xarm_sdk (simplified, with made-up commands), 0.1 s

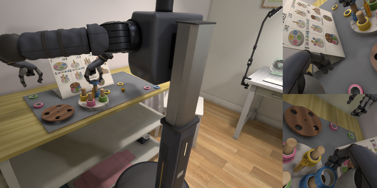R 424 152 138, 0 0 -100, 35 94 0, 41, tips 15 19 125, 24 75 126, 6 75 125, -10 42 58, -22 41 52. L 530 460 162, 0 0 -100, -26 97 0, 59, tips 15 -10 125, 24 -84 125, 7 -84 126, -10 -40 66, -21 -39 60. Base. Camera -491 569 550, 67 -59 -45, -64 -77 4
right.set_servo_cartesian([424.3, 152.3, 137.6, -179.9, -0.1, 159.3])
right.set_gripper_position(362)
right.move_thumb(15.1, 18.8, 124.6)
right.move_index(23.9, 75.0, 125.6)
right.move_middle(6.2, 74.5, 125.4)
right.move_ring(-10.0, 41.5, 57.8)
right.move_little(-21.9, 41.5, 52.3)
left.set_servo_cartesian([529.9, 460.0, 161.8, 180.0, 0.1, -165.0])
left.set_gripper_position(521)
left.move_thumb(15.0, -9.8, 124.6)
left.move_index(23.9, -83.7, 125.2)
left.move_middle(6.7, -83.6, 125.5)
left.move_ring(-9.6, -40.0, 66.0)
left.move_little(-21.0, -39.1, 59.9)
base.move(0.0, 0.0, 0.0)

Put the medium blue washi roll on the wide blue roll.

right.set_servo_cartesian([423.4, 151.7, 132.5, -179.9, -0.1, 159.3])
right.set_gripper_position(230)
right.move_thumb(15.1, 26.5, 123.6)
right.move_index(23.3, 71.3, 124.5)
right.move_middle(6.2, 70.8, 124.5)
right.move_ring(-10.5, 41.0, 58.4)
right.move_little(-21.3, 40.6, 53.0)
left.set_servo_cartesian([529.9, 459.8, 161.9, 179.9, 0.1, -165.0])
left.set_gripper_position(523)
left.move_thumb(15.2, -10.2, 124.6)
left.move_index(23.9, -83.9, 125.2)
left.move_middle(6.7, -83.8, 125.5)
left.move_ring(-9.6, -40.4, 65.8)
left.move_little(-20.8, -39.1, 60.0)
base.move(-0.1, 0.0, 0.0)
